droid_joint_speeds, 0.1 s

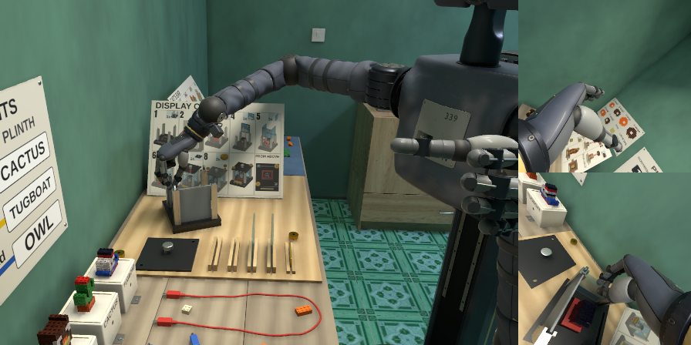R joints 89 73 -103 97 62 -41 39, 588 -413 126, 8 0 -100, 100 0 8, 0, tips 15 40 125, 24 55 126, 7 54 125, -10 43 56, -22 42 51. L joints 25 19 16 140 0 -65 95, 516 363 481, 95 -28 14, -25 -95 -22, 96, tips 15 12 123, 21 -106 124, 4 -106 125, -13 -107 122, -28 -104 102. Torso joints 691. Base. Camera 792 610 608, -37 -84 -40, -92 40 3

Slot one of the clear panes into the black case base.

[0.00, 0.00, 0.00, 0.00, 0.00, 0.00, 0.00, 0.98, -0.004, -0.019, 0.001, 0.001, 0.019, -0.003, 0.000, 0.023, 0.002, 0.000, 0.000, 0.000, 0.000, 0.000, 0.000, 0.00, 0.00, 0.00, 0.00, 0.00, 0.00, 0.00, 0.00, 0.000, 0.000, 0.000, 0.000, 0.000, 0.000, 0.000, 0.000, 0.000, 0.000, 0.000, 0.000, 0.000, 0.000, 0.000, 0.000, 0.000, 0.000, 0.00]
